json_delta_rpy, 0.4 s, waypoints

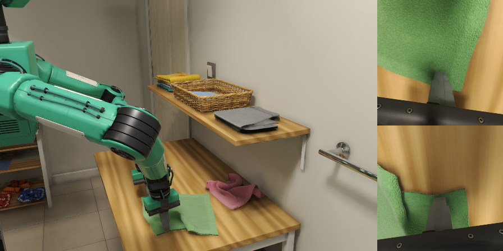R 495 -261 16, 11 0 -99, -99 -6 -11, 0. L 503 -41 16, 13 -3 -99, -98 16 -13, 0. Base. Camera 228 -1192 679, 34 89 -30, 93 -37 -2

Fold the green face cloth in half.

{"right": {"position": {"x": -33.8, "y": 33.0, "z": -2.0}, "rotation": {"roll": 0.2, "pitch": 0.7, "yaw": -1.6}}, "left": {"position": {"x": -37.5, "y": 43.8, "z": -1.6}, "rotation": {"roll": 0.2, "pitch": 1.2, "yaw": 3.9}}, "base": {"forward": 0.1, "left": 0.2, "turn_left": 0.0}}
